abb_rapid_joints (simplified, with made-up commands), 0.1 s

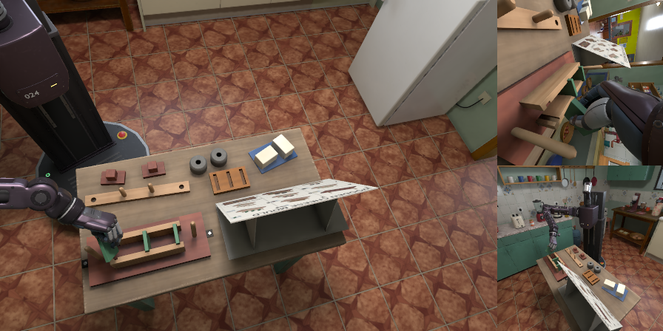R joints 108 36 -121 104 -131 35 -162, 590 -71 125, 55 -25 -80, 40 92 -1, 6, tips 13 30 106, 18 50 106, 4 47 106, -8 34 55, -18 33 50. Torso joints 509. Base. Camera 915 1 986, -30 36 -88, 62 77 11
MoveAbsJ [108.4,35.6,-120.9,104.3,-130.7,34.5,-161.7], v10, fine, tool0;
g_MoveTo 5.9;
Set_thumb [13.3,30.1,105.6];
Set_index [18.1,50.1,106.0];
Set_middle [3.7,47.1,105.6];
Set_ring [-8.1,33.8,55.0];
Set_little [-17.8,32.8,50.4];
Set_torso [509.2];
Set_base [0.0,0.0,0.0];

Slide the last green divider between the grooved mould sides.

MoveAbsJ [109.1,35.3,-121.1,104.2,-129.2,34.5,-162.1], v30, fine, tool0;
g_MoveTo 0.0;
Set_thumb [12.0,41.6,102.5];
Set_index [17.5,44.7,104.5];
Set_middle [3.8,43.8,104.0];
Set_ring [-8.1,33.5,54.7];
Set_little [-17.6,32.8,50.4];
Set_base [0.0,0.2,0.0];
